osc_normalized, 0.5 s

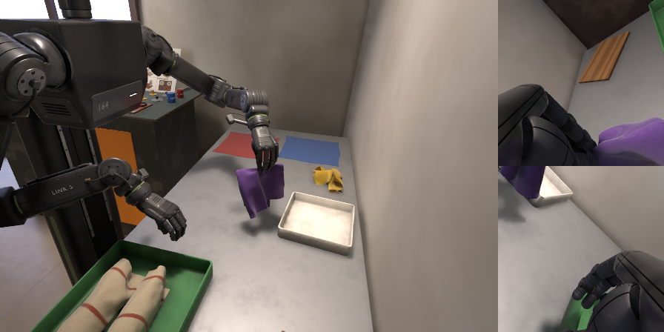R 308 -125 891, 14 0 -99, 99 0 14, 30, tips 12 18 104, 18 61 105, 4 61 105, -11 61 102, -23 63 91. L 491 74 1001, 9 -13 -99, -50 85 -16, 0, tips 11 -27 105, 17 -39 104, 5 -40 106, -11 -39 103, -23 -40 92. Base. Camera 627 -608 1383, -21 85 -48, 97 26 3

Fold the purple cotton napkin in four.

[0.000, 0.000, 0.000, 0.000, 0.000, 0.000, 0.24, 0.000, 0.000, 0.000, 0.000, 0.000, 0.000, 0.000, 0.000, 0.000, 0.000, 0.000, 0.000, 0.000, 0.000, 0.000, -0.285, -0.049, -0.111, 0.115, 0.040, -0.434, 1.00, 0.000, 0.000, 0.000, 0.000, 0.000, 0.000, 0.000, 0.000, 0.000, 0.000, 0.000, 0.000, 0.000, 0.000, 0.000, 0.000, 0.000, 0.000]
